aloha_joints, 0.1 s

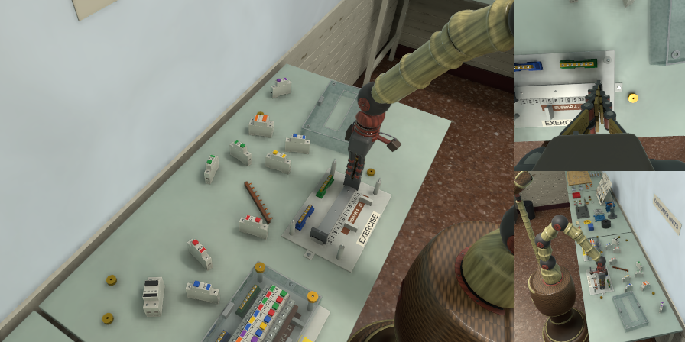R joints 32 4 31 112 0 33 -20, 401 -229 65, 0 0 -100, -21 -98 0, 0. Torso joints 246. Base. Camera 390 632 975, 23 -63 -74, -94 -34 0
[0.555, 0.068, 0.541, 1.959, 0.001, 0.570, -0.346, 0.00, 0.246, 0.000, 0.000, 0.000]

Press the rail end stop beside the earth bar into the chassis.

[0.553, 0.054, 0.540, 1.969, 0.001, 0.572, -0.344, 0.00, 0.245, 0.000, 0.000, 0.000]
